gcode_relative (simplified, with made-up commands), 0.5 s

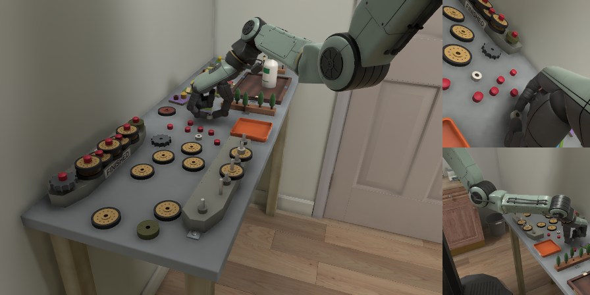R 632 -170 749, 0 0 -100, 78 63 0, 3, tips 23 39 128, 25 71 130, 8 52 81, -14 49 73. Base. Camera 66 562 1198, 50 -70 -51, -80 -59 3

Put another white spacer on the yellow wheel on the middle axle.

G91 G1 X-60.5 Y56.7 Z53.6 A0.0 B0.1 C3.9 S0.0
M100 (index) -0.5 -1.2 0.1
M100 (middle) 0.0 0.9 -3.0
M100 (ring) 0.0 1.0 -3.6
